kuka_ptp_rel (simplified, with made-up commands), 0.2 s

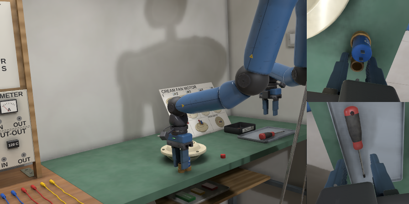R joints 53 -1 100 0 -99 -123, 290 -495 129, 0 -1 -100, 94 -35 0, 41. L joints -14 12 66 0 -78 -97, 484 117 31, 0 0 -100, -94 35 0, 32. Torso joints 838. Base. Camera -80 1169 438, 53 -84 -14, -85 -53 -6

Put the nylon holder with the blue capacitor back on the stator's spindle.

L: GRIP(0.0)
